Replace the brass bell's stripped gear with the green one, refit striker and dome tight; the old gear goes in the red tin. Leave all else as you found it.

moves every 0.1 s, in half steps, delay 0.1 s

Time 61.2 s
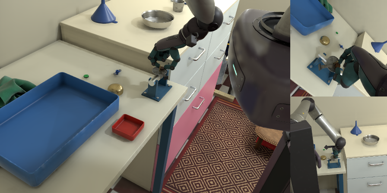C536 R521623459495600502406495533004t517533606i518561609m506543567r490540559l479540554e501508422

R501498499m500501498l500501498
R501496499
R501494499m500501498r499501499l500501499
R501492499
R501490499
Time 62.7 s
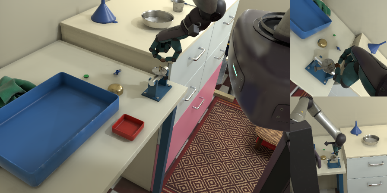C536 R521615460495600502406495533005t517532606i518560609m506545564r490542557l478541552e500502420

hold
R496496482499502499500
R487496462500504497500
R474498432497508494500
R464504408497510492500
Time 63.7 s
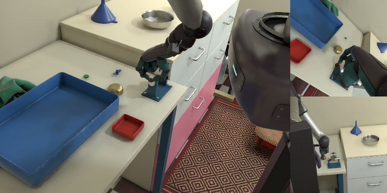C536 R508624427505600497411506545005t517532606i518560609m506545564r490542557l478541552e486500399

R452548373494514489500
R454536379494512489500e466498395
R460526393496512490500
R471528424496508493500
R483532458
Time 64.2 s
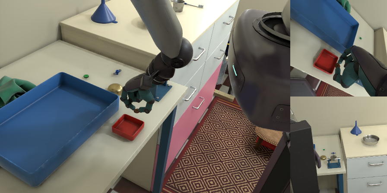C536 R500631405511599493416513552005t518532606i518560609m506545564r490542557l478541552e479501379

R494528483
hold
hold
hold
hold
R496510501
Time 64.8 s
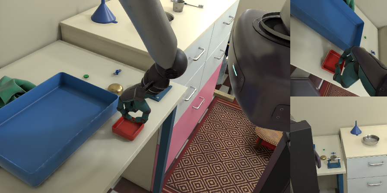C536 R499635403512599492416514552005t518532606i518560609m506545564r490542557l478541552e479504378

R493522501
R493530501
R497530500
R500524500
R501518501
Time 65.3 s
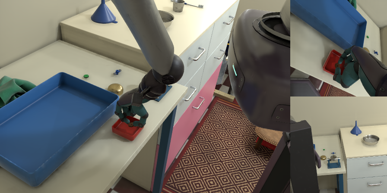C536 R498640403512599492416514552005t518532606i518560609m506545564r490542557l478541552e478508378

R501512501
hold
hold
hold
Ri500496498
Rt500501500i500499500
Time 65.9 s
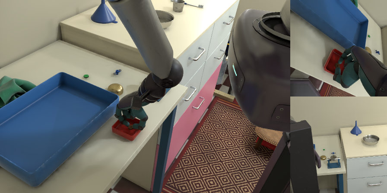C536 R498641403512599492416514552005t518532606i518560609m506545564r490542557l478541552e478510378

Rt500499500i500501500
Rt500496500i500503500
Rt500494500i500506500
Rt500496500m500499504r500499504l500499503
Ri500503499m500500506
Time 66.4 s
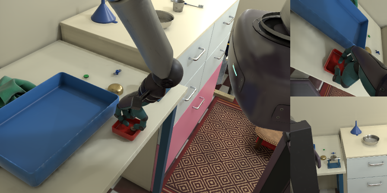C536 R498641403512599492416514552012t517527606i518565609m506544565r490541558l478541553e478510378

Ri499501499m500500506
Ri499501499m500500506r500500502l500500502
Rr500500502
Rr500500502l500500502
R501498501m500500501r500500502
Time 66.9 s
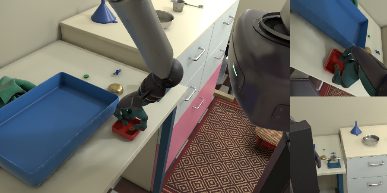C536 R498641403512599492416514552013t518527606i517566607m506544573r490541563l478540557e478510378

Rr500500502l501500502
Rr500500502
R503496500
R503484500r500499501l500499501
R503470500
R500450500
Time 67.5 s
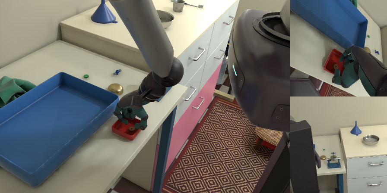C536 R498638404512599493416514553013t518527606i517567607m507544574r490540566l478539559e478508378

R500434503
R490416518501502501500e516410496
R479408541503504503500e524398507
R456430578503508506500e527416527
R438460608504510507500e527448549
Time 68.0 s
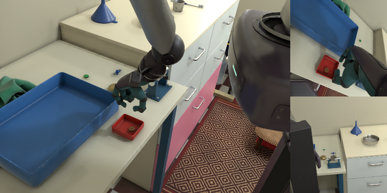C536 R494623409510599494417512554013t518527606i517567607m507544574r490540566l478539559e482490379

R425486629506512508500
R421496636506514508500
R421498639507514510500
R421498639507514510500
R421498636509514508500
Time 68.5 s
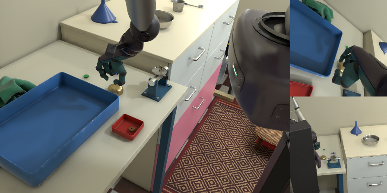C536 R477622438504600497422505563013t518527606i517567607m507544574r490540566l478539559e487488394

R421498636509512508500
R421506633509512508500
R425520629509512508500
R438548605507510507500e507582547
R455572576506508506500
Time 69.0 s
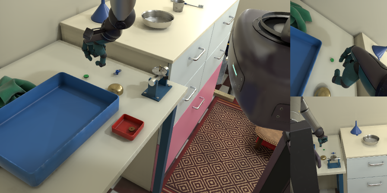C536 R460625466498600502428497569013t518527606i517567607m507544574r490540566l478539559e492497408

R475578542
R489566520
R497542503
hold
R500504497501500501500
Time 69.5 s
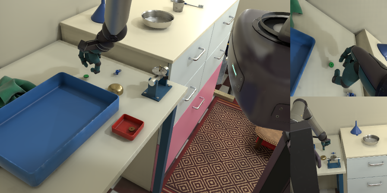C536 R456637472497600503429495571013t518527606i517567607m507544574r490540566l478539559e492511411

hold
hold
R490506496
R482514496
R480526494
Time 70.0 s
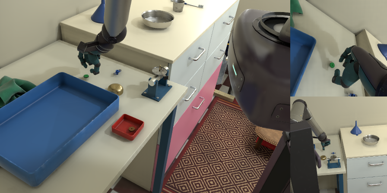C536 R455639472497600503429495571013t518527606i517567607m507544574r490540566l478539559e491512410

R489532497
R497530497
R501522499
hold
hold
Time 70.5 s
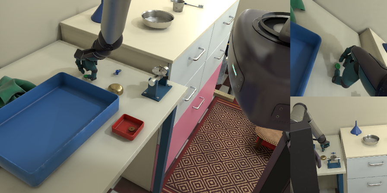C536 R453644472497600503430495571013t518527606i517567607m507544574r490540566l478539559e491518410

hold
Rt500505500i501495500
hold
hold
Ri500495500
Rt500501500
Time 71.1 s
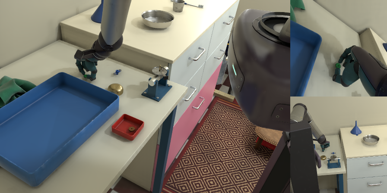C536 R453644472497600504429495571006t518532606i518562608m507544574r490540566l478539559e491518410

Rt500497500i500499500
Rt500501498i500499498m500500499r500501499l501500499
Ri500498498m500500497r500500497l501500497
Rt501504499i501496499r500500497
R501488499t500499501i500501501m500500502r500500501l500500502
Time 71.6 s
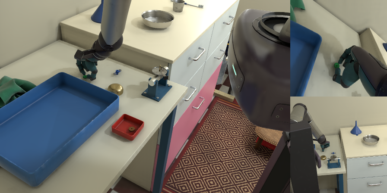C536 R453644472497600504429495571005t518532605i518560607m507544571r490540563l479539557e491518410

R501478499t500501500i500499500m500500502r500500502l500500502
R501472499t500502499m500500499r500501499l500501499
R501472499t500503499i500497499m500500497r500500497l501500497
R503480500t500504501i501496501m500500502r500500501l500500501
Rt500504501r500500503
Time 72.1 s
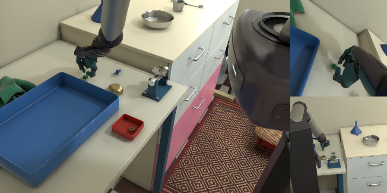C536 R453640471496600504429495571001t518534605i519557607m507544572r490540563l479539557e491514410

Ri500496501r500500503
Rt500502501i500495500
Rt499502500
Rt500503500
Rt500504500
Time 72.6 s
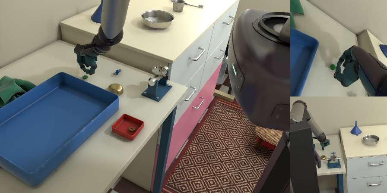C536 R453639472497600504429495571000t517539607i519552608m507544574r490540566l478539559e491513410

Rt500495500i499509500
R500500497t500488500i498515499
R500502494t500488501
R499502493
R499504493t500498499
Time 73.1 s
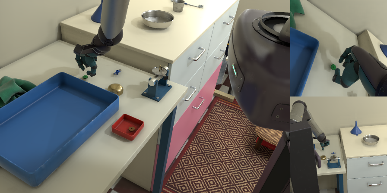C536 R453640471497600504429495571012t518528607i517566607m507544575r490540566l478539559e491514410

R499504493
R499502493t500500499
R500500494
hold
hold
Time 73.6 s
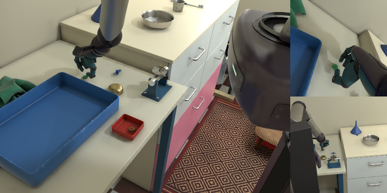C536 R453641470497600504430495571013t518528606i517567607m507544575r490540566l478539559e490514409

hold
R500508500
R500518500
R501520499
R501516499
R501510499
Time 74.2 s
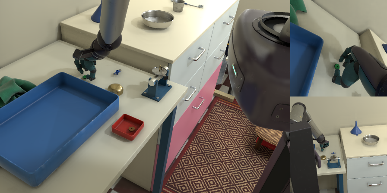C536 R453644470497600503429495571013t518528606i517567607m507544575r490540566l478539559e490517409

hold
hold
hold
Rt500505500i501495500
hold
Ri501495500
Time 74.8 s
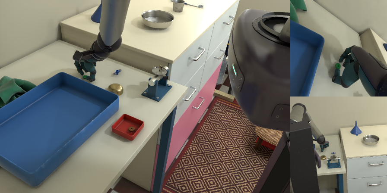C536 R452644470497600504429495571007t518531606i518563608m507544575r490540566l478539559e490518409

Ri500495500
Rt500501500i500495500
Rt500498500i500499500
Rt500500499i500498499m500500498r500500499
Rt500502498i500498498m500500497r500500497l501500497
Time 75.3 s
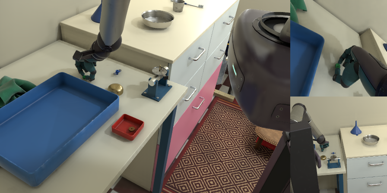C536 R453644470497600504429495571006t518531606i518560608m507544574r490540566l478539559e490518409

Rt501504498i501496498m500500497
Rt500504499m500500497r500500497
Ri501495498m500500497r500500497l500500498
Rm500500497l500500498
Rm500500497r500500497l500501498
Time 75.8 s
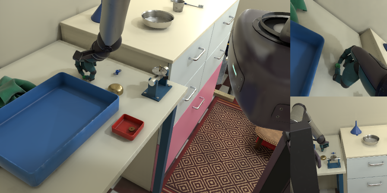C536 R452644470497600504429495571005t518532607i518560608m507544568r490540561l479540555e490518409

hold
Rm500500497r500501498l500501498
R503498500
R503496500
R503490500m500501499r500501499l500501499
R501486499
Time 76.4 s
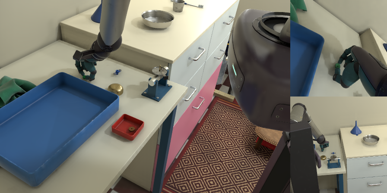C536 R453644470497600504430495571005t518532607i518560608m507544565r490541558l478541552e490518409

R501480499
R501480499
R501480499
R501482499
hold
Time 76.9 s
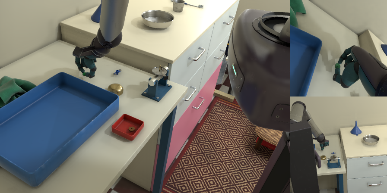C536 R453640470496600504430495571005t518532607i518560608m507545565r490542558l478542552e490514409

R501492499
hold
hold
hold
R504482499
R511464497
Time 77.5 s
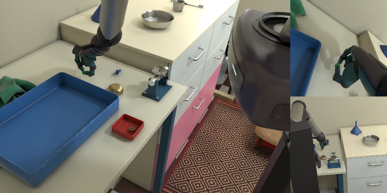C536 R453639470497600504429495571005t518532607i518560608m507545565r490542558l478542552e490512409

R534444494500496500500
R562440491499492499500
R598452487499490499500e523438520
R624468483497486497500e527448524
R639472477496486496500e531456528
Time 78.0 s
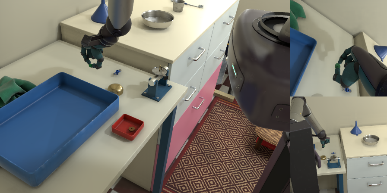C536 R464629469497600503426496568005t518532607i518560608m507545565r490542558l478542552e493500411

R641462477494484497500e538450532
R637448478494484497500
R634438478494486497500
R636438480496486496500
R634448478496486496500
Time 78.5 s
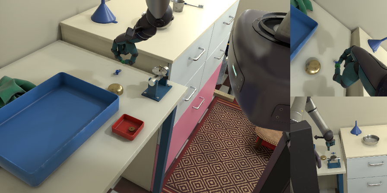C536 R494620464499600500419499559005t518532607i518560608m507545565r490542558l478542552e502488418

R630470480497486497500
R616490483497486497500
R592504484497490497500
R565508489497492497500e518518524
R538506493
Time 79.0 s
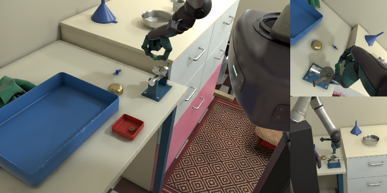C536 R519615460502600499414502551005t518532607i518560608m507545565r490542558l478542552e511486425

hold
hold
hold
hold
R501510496
R500520492
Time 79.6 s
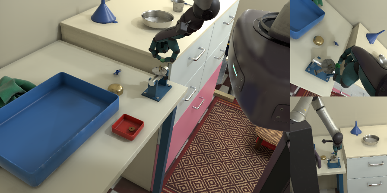C536 R521616460502600498414503550005t518532607i518560608m507545565r490542558l478542552e511487426

R500526492
R500522494
hold
hold
R501500499
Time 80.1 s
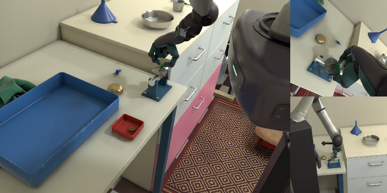C536 R521620459502600498414503550005t518532607i518560608m507545565r490542558l478542552e511491427

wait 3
R501500499
R500502497
R500504497
R501506499
R501506499
hold
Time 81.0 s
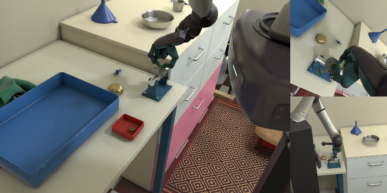C536 R521622459502600498414503550005t518532607i518560608m507545565r490542558l478542552e511492427

hold
hold
R503504497
R503506497
R501506499
hold
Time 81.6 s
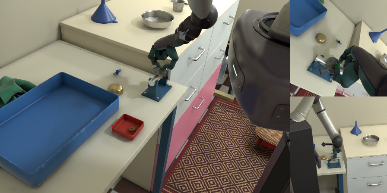C536 R521623459502600498414503550005t518532607i518560608m507545565r490542558l478542552e511493428

hold
hold
Rt500503498i501497499
Rt500501499i500499499
Rt500499500i500501500
Rt500496500i499503500
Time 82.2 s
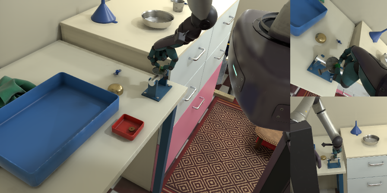C536 R521623459502600498414503550005t518532607i518560608m507545565r490542558l478542552e511493428

Rt500494500i500505500
Rt499496500i499506500m500499504r500499503l500499501
Rt500499500m500500506r500497503l501497503
Rm499500506r500499506l500499503
Rm499499505l500499502
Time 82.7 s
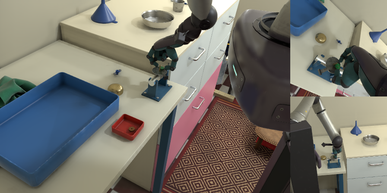C536 R521623459502600498414503550013t517527607i517567608m507544569r490539561l479539554e511493428

Rm500499504l500500502
R503496497m500500502r500500502
R503486497m500500501r500500502l501500502
R503474497
R501456499l500500502
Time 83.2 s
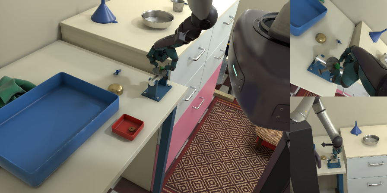C536 R521622459502600498414503550013t518527607i517567608m506543574r490540566l479539557e511492427

R501444499l500500502
R501442499
R501452499
R501470499
hold
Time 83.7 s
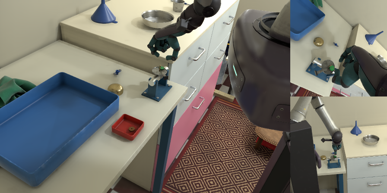C536 R521612459502600498414503550013t518527607i517567608m506543574r490540566l479539559e512482424

R501494499
hold
hold
Rt500499501i500501502m500500501
Rt500494509i499508511m500501512
Rt500480517i501522517m499513534
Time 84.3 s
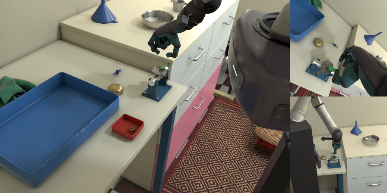C536 R521611459502600498414503550016t518525609i517570613m506543577r490540566l479539559e512482424

Rt499469515i503532512m499542546
Rt500469507i506527504m500554537
Rt498480500i504512500m501546516
Rt498491498i504505499m501527502
hold
